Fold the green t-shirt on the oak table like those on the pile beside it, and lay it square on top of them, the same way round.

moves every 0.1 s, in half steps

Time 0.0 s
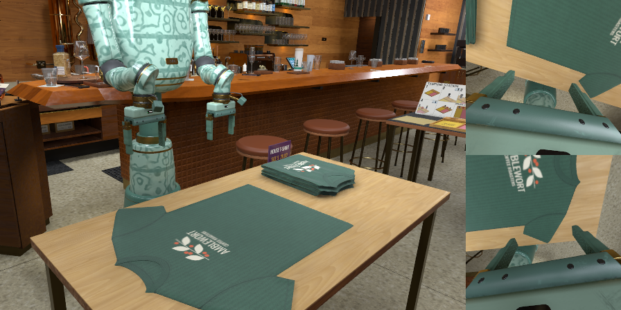C516 R435574518500600500437500423110e397523578 L490580591501600500437500422110e469522660

L500500500500500500460
L503500502500504500460
L510498503500510500460
L514498504500516500485
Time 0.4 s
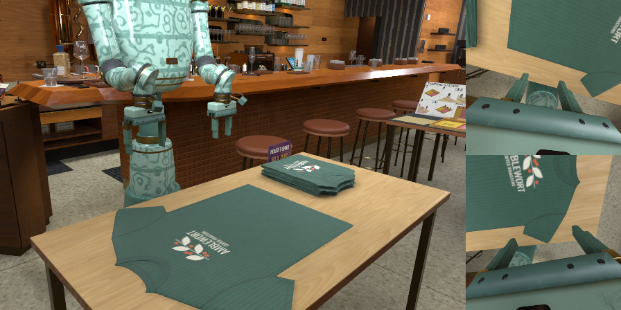C516 R435574518500600500436500423110e397523578 L491580591501600500434500425059e470522660

L517498503500520500500
L519500504500522500500
L520500505500524500500
L522498506500526500500
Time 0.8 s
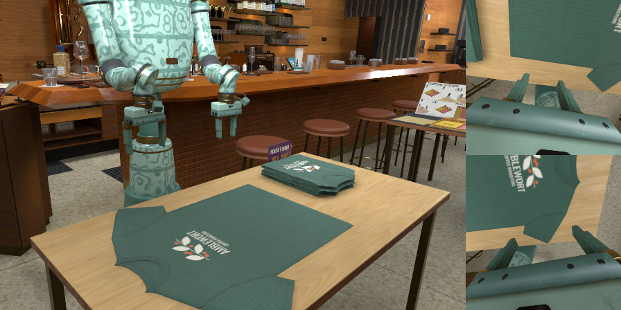C516 R435574518500600501436500423110e397523578 L496580592501600500422501438055e475521661

L525498505500526500500
L526498506500528500500
L526498506500530500500
L526498506500532500500
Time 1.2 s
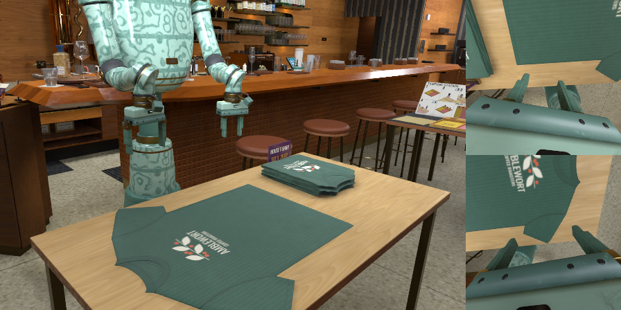C516 R435574518500600501436500423110e397523578 L501580593501600500410501456055e480520662

L528500507499532502500
L531498507499534502500
L531498507500534500500
L531498507500536500500
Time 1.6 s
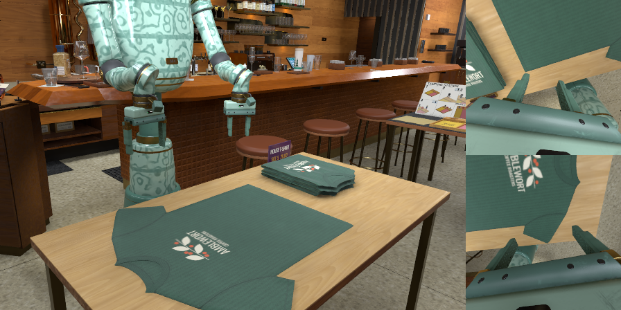C516 R435574518500600500436500423110e397523578 L508579594500600500402500480055e486517663

L531498507500536500500
L531498507500536500500
L531498507500536500500
L531498507500536500500
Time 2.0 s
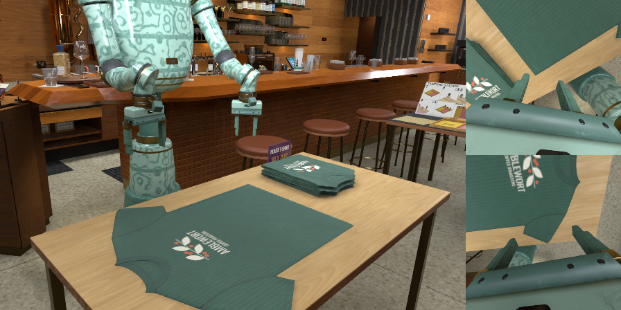C516 R435574518500600500436500423110e397523578 L515579596500600500400500507055e492515664

L531498507500536500500
L531498507498534499500
L530498508500534500500
L530498508500532500500
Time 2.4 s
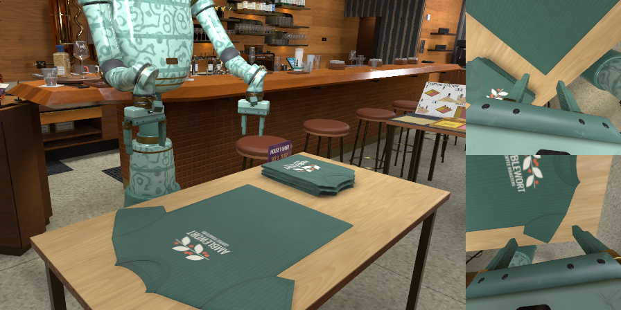C516 R435574518500600500436500423110e397523578 L521579597500600500405500533055e497512664

L526498506500532500500
L525498505500530500500
L526498506500528500500
L525498505500528500500
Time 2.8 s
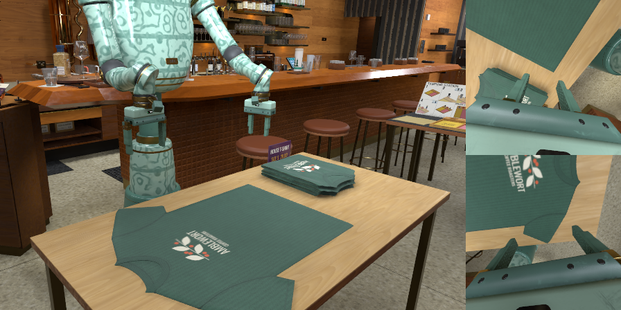C516 R435574518500600501436500423110e397523578 L527579599500600500415500553055e500510664

L523498504500526500500
L520498505500524500500
L518500506500522500500
L516500505498520499500
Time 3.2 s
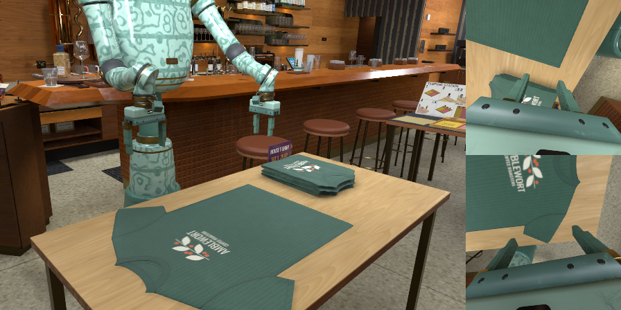C516 R435574518500600501436500423110e397523578 L531579599500600500426500567055e503508664

L515498502498518499500
L511498502500512500500
hold
hold
hold
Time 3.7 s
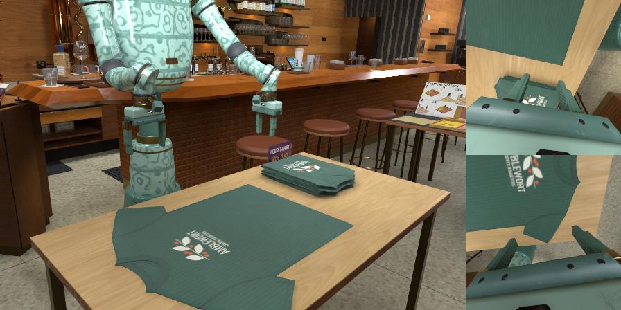C516 R435574518500600501436500423110e397523578 L533579600500600500431500572055e504507664

hold
hold
R495500497499498502500
R486502492493492508500
R475504483489484514500
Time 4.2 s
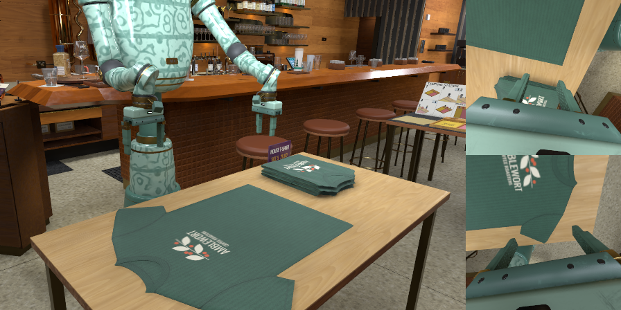C516 R434574517496600497440496420110e396523578 L533579600500600500430500572055e504507664

R462506473484474523500e488502497
R450504463479464532500e485502498
R440498453475456539500e479504497
R432490441473448549500e474504494
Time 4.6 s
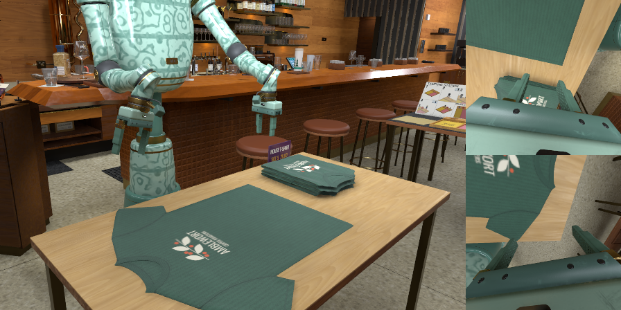C516 R422574508475594478469471410110e392523577 L533579600500600500430500572055e504507664

R431478432471438562500e470504492
R437460421469428572500e467502490
R447440413468418586500e460502488
R468418409469408603500e457500486 L501500503
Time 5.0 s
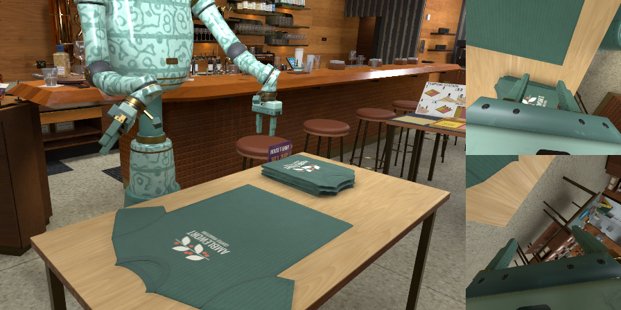C516 R410565491453563438542455421110e385524575 L533579600500600500430500572055e504507664

R502396410468404621500e459498483
R544382421466402636500e461496479
R587380440465406646500e463496476
R623392466462414652500e468494472
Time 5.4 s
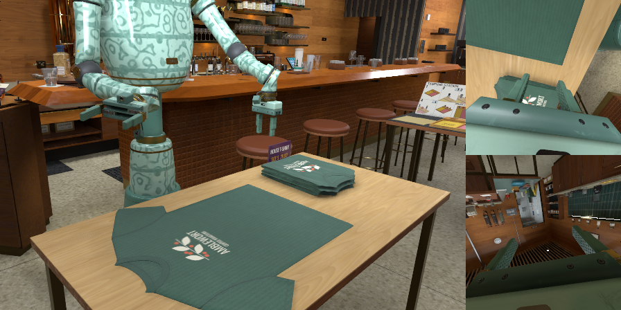C516 R422541476478504402595522480110e377523570 L533579600500600500430500572055e504507664

R645416490458424649500e473492468
R652444511453432646500e476490465 L500498500
R649472527450438640500e479490464
R640500538448442632500e482488464
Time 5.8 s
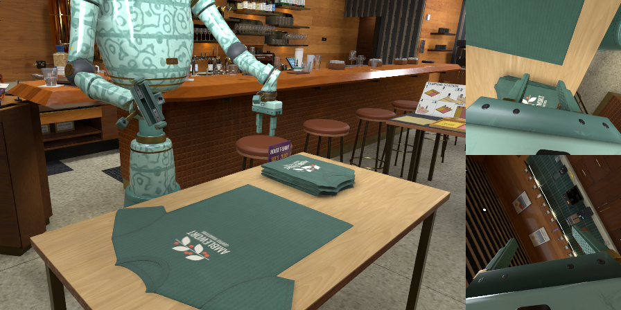C516 R453531478539480410532594492110e373522564 L533579600500600500430500572055e504507664

R624526545447444622500e486486461
R604546545449446614500
R581560543451446606500
R558572544454446598500
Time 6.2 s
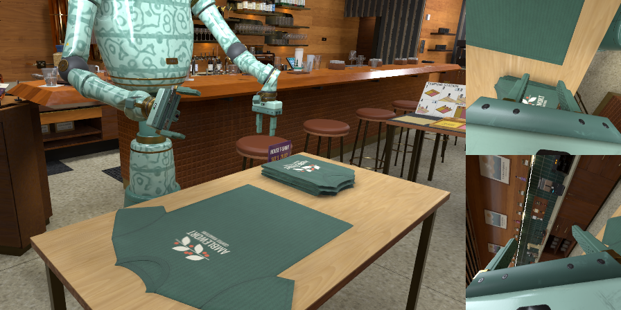C516 R474542488579501439464582456110e371519557 L533579600500600500430500572055e504507664

R537578540456444590500
R515580537459444585500e491478453
R495580532461442582500e492478458
R477578531463440578500e495478462
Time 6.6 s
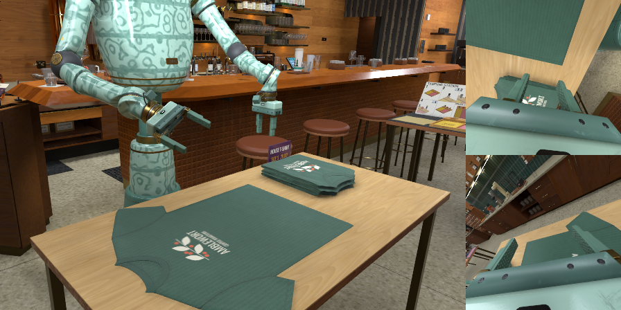C516 R476559496586540468454535418110e369515548 L533579600500600500430500572055e504507664

R460574525463440574500e494478464
R444568520467440568500e494478466
R432560513470442566500e495480469
R423552505472442563500e495480469
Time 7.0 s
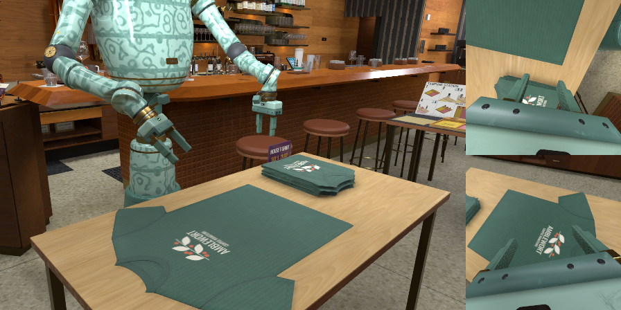C516 R464573499567574488488496401110e368511541 L533579600500600500430500572055e504507664

R417542500477444558500e496480472
R414530496482446554500e496480475
R414522493485448549500e497482477
R416514490488452544500e498482480
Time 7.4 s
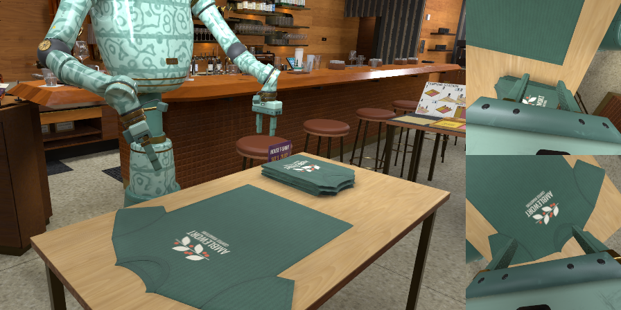C516 R446579498537593498531485406110e367507536 L533579600500600500430500572055e504507664

R421508488490456541500e499484483
R427502487492462537500e500486481
R436498486494466534500e499490486
R445494486497472528500e500490488
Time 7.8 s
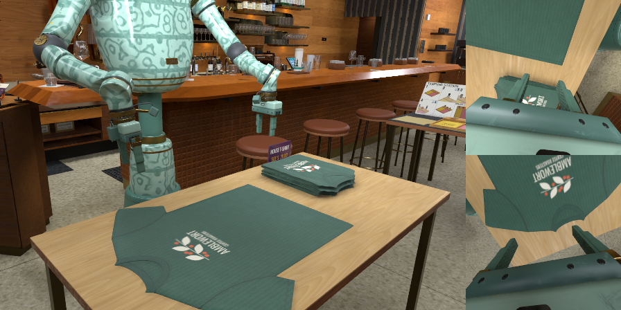C516 R431580495513599500559492420110e366504533 L533579600500600500430500572055e504507664

R455494490498478522500e501492491
R464494490499482518500e500492493
R472496493499486513500e500496496
R483498497500492507500
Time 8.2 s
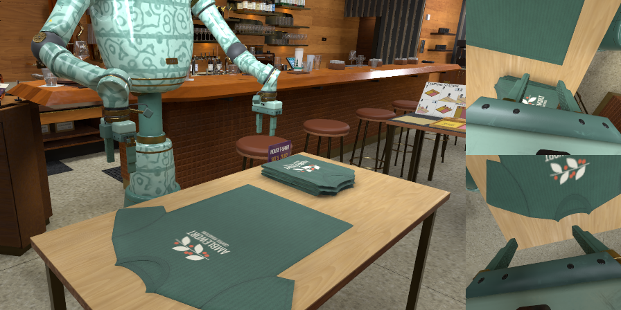C516 R423579493501600500569499428110e365502531 L533579600500600500430500572055e504507664

R494498499501498503500
hold
hold
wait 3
R499504502 L500504500
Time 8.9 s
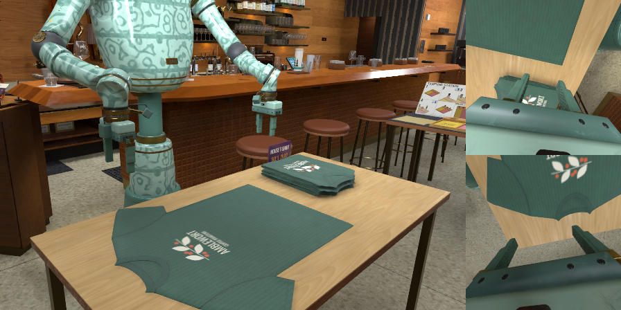C516 R423579493500600500570500428110e365502531 L533579600500600500430500572055e504507664

R499512502e499508497 L500512500e503510499
R499524502e498518492 L500524500e502524501
R500534500e498530492 L499534502e501538503
R500542500e499536495 L498542499e500542500
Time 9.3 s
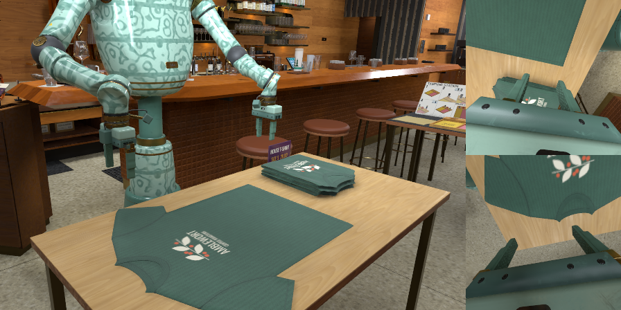C516 R423584493500600500570500428110e365506530 L533584600500600500430500572055e504512664

R498550499e502540497 L500550500e499544497
R498552499e504540498 L500552500e498544496
R500546500e502540497 L499546502e498542499
R500538500e498536496 L499538502e502542501
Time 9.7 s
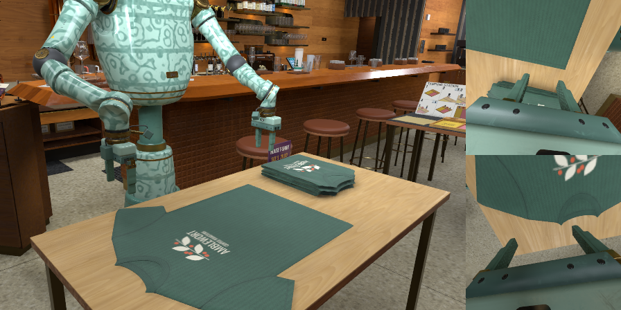C516 R423595493500600500569500428110e366514529 L533594600500600500430500572055e504521663

R500536500e498538496 L499538502e502542501
R499540502e499538497 L500542500e500542500
R499540502e499538497 L500542500e500542500
R500542500e500538496 L500540500e502542501
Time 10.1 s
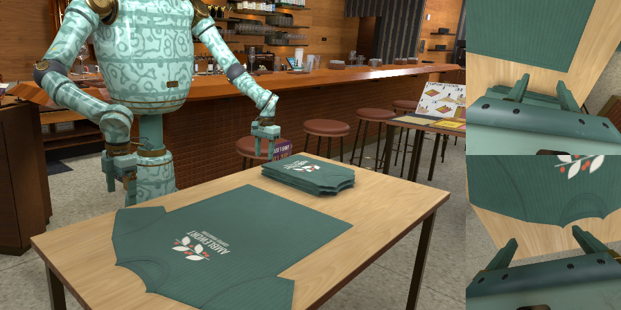C516 R423603493500600500570500428110e365522529 L533603600500600500430500572055e504530663

R500540500e500538496 L499538502e502542501
R499538502e498538496 L499538502e502542501
R499538502e498538496 L500540500e502542501
R499542502e500540496 L500542500e502544501
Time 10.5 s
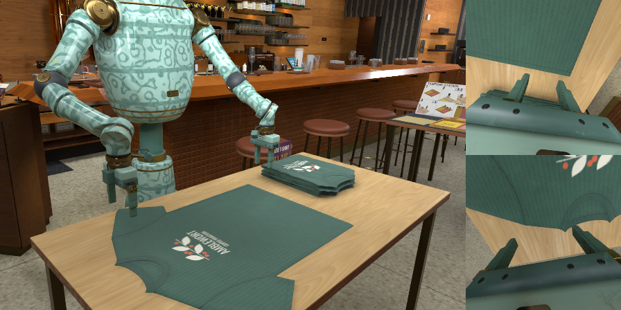C516 R423612493500600500570500428110e365530528 L533612600500600500430500572055e504539663

R500540500e500540496 L500540500e502544501
R500542500e500540496 L500542500e502544501
R500542500e500540496 L500542500e502544501
R500540500e499538495 L499540502e503544502
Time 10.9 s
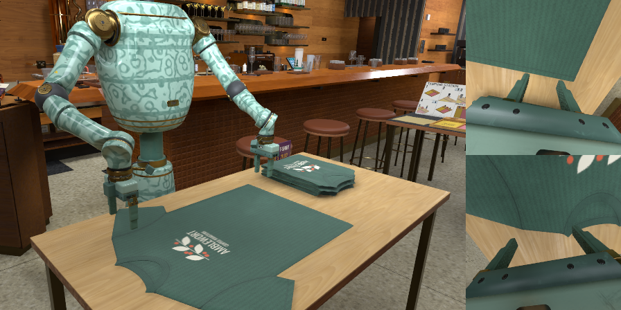C516 R423621493500600500570500428110e365539527 L533621600500600500430500572055e505548664

R500540500e499538495 L499540502e503544502
R500540500e499538495 L500542500e503544502
R500536500e496536491 L500536500e505544503
R500524500e494528490 L500524500e506540506
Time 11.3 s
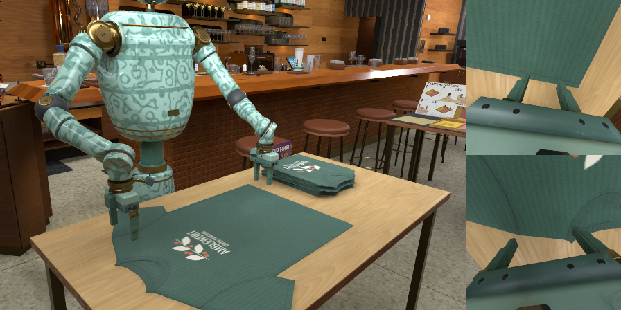C516 R423629493500600500570500428110e365547526 L533629600500600500430500572055e505558664

R500512500e495516492 L500514500e504524505
Re499504497 L502504501
hold
R499502502
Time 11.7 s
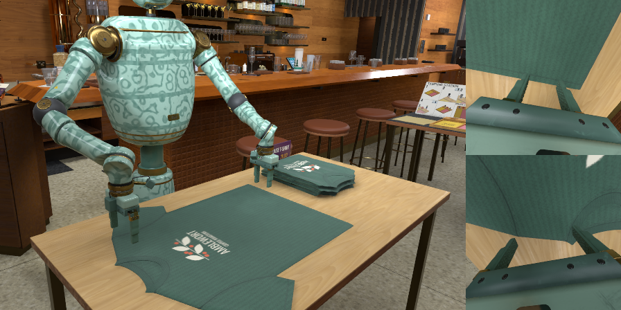C516 R423631493500600500570500428110e364549525 L533631600500600500430500572055e506561665

hold
hold
R499506502500500500460 L497506501
R498512503500500500460 L497512501
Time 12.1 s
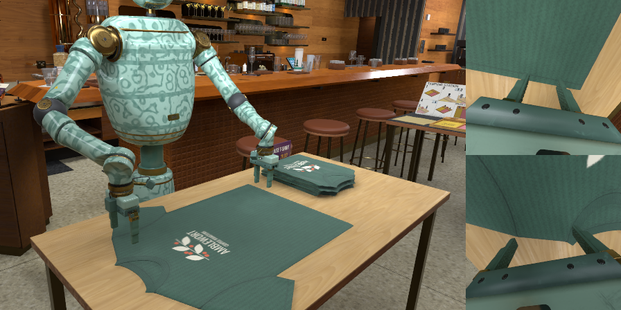C516 R423631493500600500570500428108e364549525 L533631600500600500430500572055e506561665

R500518504500500500460 L500518500
R500520504499500502478 L500520500
R500520504 L500522500
R501520503 L500522500
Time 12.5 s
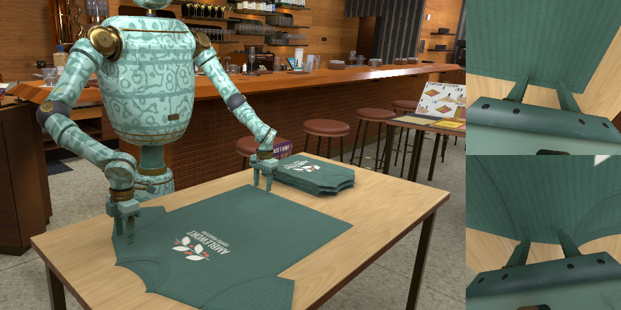C516 R423636494499600500570500428055e366551526 L533636600500600500430500572055e505561663

R499518502 L500516500
R501514503 L498512499
hold
R499502502 L500502500
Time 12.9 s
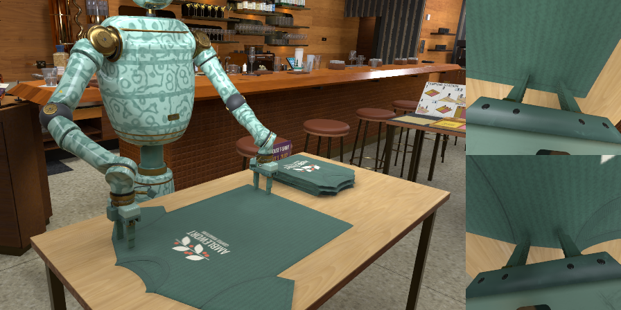C516 R423639495499600500570500428055e367552527 L533639599500600500430500572055e504561662

hold
hold
L499500502
R500502500 L499502502
R500504500 L500504500
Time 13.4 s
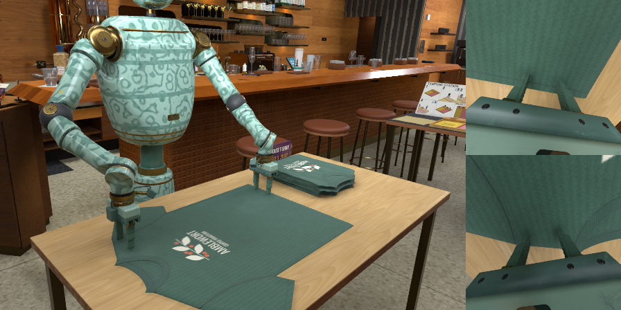C516 R423639495500600500570500428055e367552527 L533639600500600500430500572055e504561662

R500504500 L500506500
R500506500 L500506500
R499506502 L499506502
R499504502 L499506502
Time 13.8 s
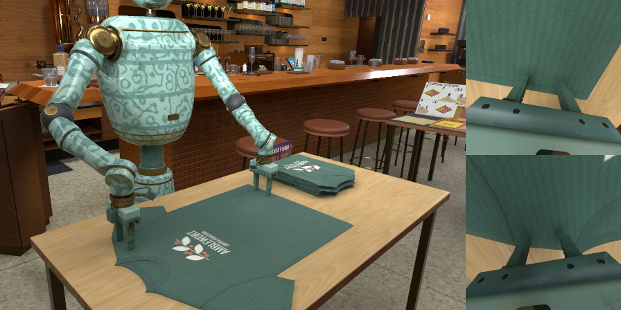C516 R423640495499600500570500428055e368553527 L533640599500600500430500572055e504561661

R500504500 L499506502
R502506501
R502506501
R500506500
hold
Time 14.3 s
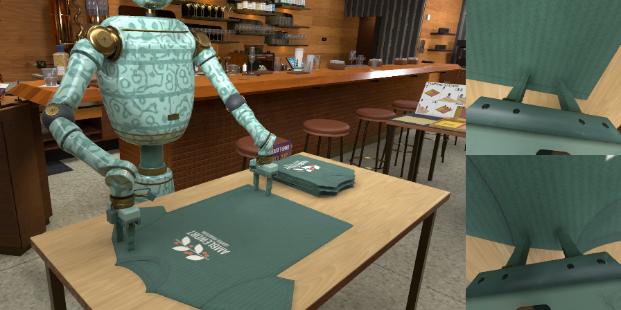C516 R423641495500600500570500428055e368553528 L533640599500600500430501572055e504561661

hold
hold
R500506500500500500497 L499506502502500501497
R500506500500500500496
L499504502499500502497
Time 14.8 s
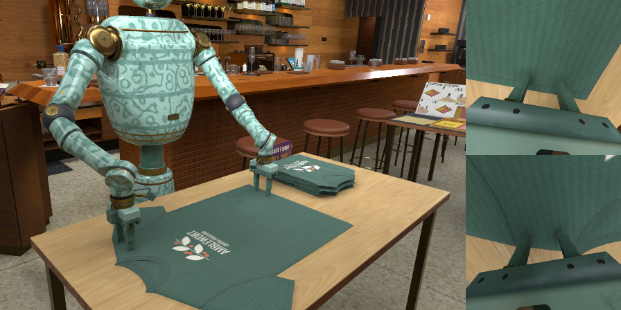C516 R423641494500600500570500428052e368553528 L533640599500600500430500572052e504561661

R499504502500500500497
L499506502502500501497
R499506502500500500497
L499504502500500500497
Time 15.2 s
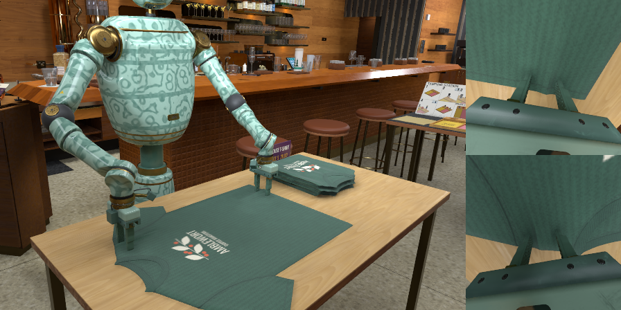C516 R423641494500600500570500428046e368553528 L533640599500600500430500572047e504561661

R499504502500500500497 L499506502500500500500
L499506502502500501497
R500506500500500500497
L498504503500500500497
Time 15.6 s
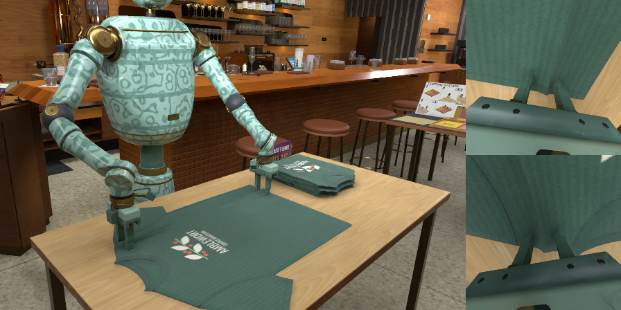C516 R423641494500600500570500428041e368553528 L533640599500600500430500572042e504561661

R499506502500500500497
L499506502502500501497
R499504502500500500497
L499506502500500500497
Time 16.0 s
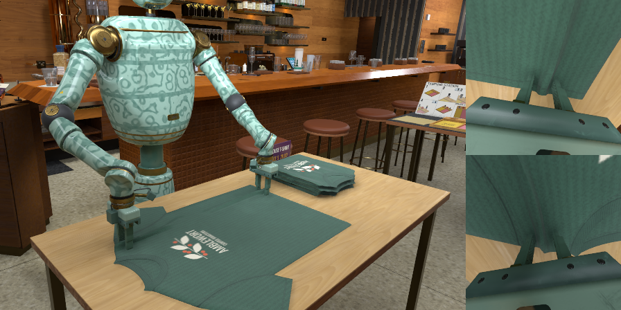C516 R423641495500600500570500428035e368553528 L533640599500600500430500572036e504561661

R500506500499500502497
L498504503502500501497
R497504501500500500497
L497506501500500500497
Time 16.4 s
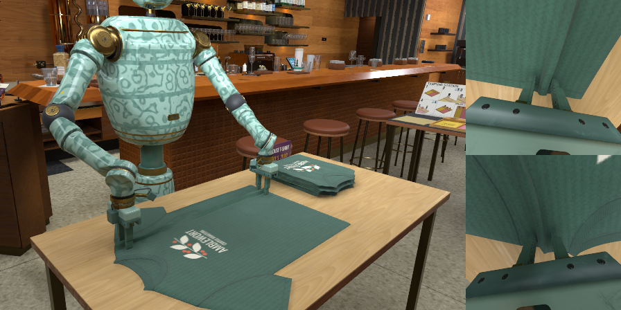C516 R423641495500600500570500428030e368553528 L533640599500600500430500572030e504561661

R497506501500500500497
L499506502500500500497
R499506502500500500497 L499506502
L499504502502500501497
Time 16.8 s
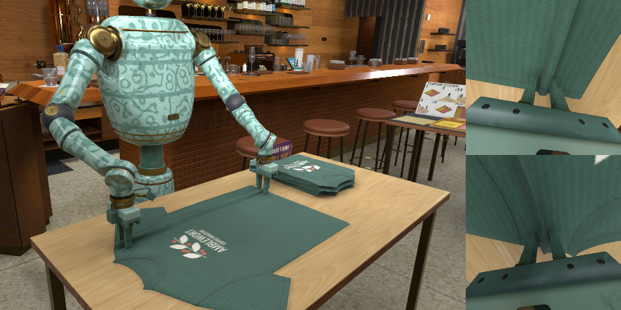C516 R423641495500600500570499428025e368553528 L533640599500600499430501572025e504561661

R500506500502500501497
L499506502500500500497
R497504501499500502497
L499506502502500501497
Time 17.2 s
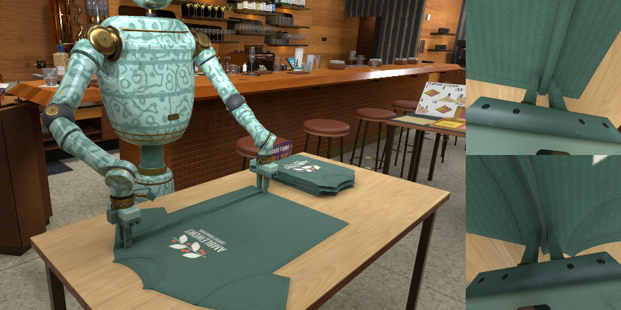C516 R423641495500600500570500428019e368553528 L533640599500600499430501572020e504561661

R497506501500500500497
L499504502500500500497
R499506502500500500497
L499506502500500500497
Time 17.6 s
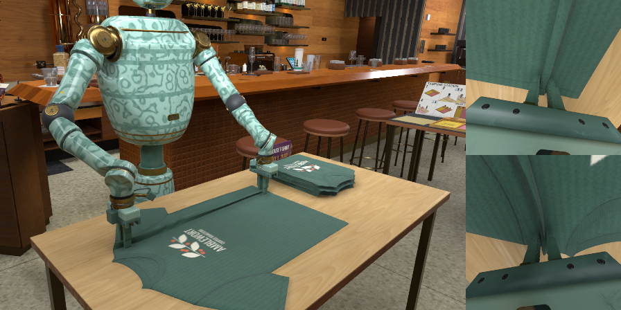C516 R423641495500600500570500428014e368553528 L533640599500600499430501572015e504561661

R499506502499500502497
L499506502502500501497
R499506502502500501497
L499506502500500500497
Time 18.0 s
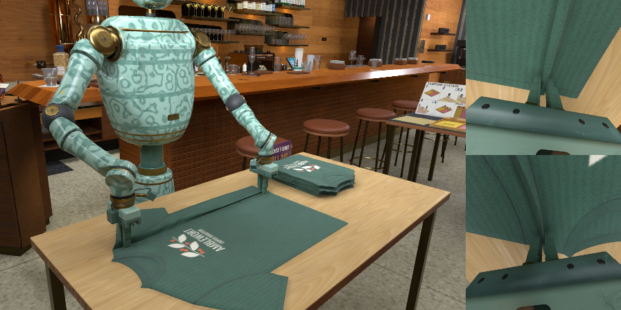C516 R423641495500600500570500428008e368553528 L533640599500600500430500572011e504561661

R498504499500500500497
hold
R497506501 L499504502
hold
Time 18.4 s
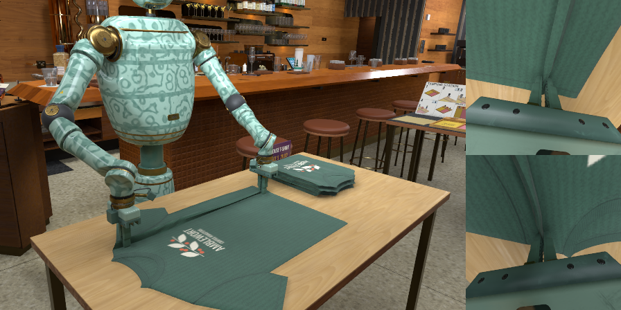C516 R423641495500600500570499428004e368553528 L533640600500600499430501572008e504561661

L500506500502500501497
R497506501500500500508
hold
R499506502501500503500
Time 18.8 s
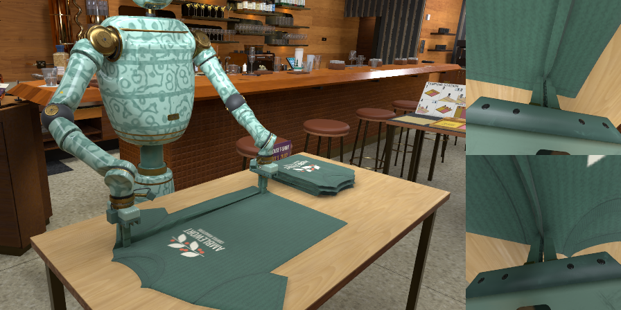C516 R423641495501600500570499428005e368553528 L533640599500600500430500572004e504561661

L499504502
L499504502500500500508
hold
hold
L500506500
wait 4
L499504502
hold
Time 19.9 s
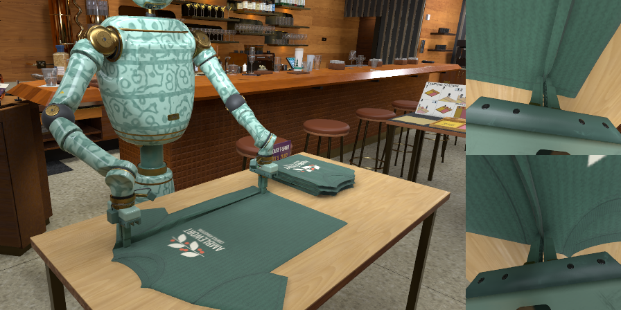C516 R423641495500600500570500428005e368553528 L533640600500600500430500572004e504561661

hold
R498498499500500500492 L501496498500500500492
R501490498498500499500 L502488497498500499500
R502480497 L504480498
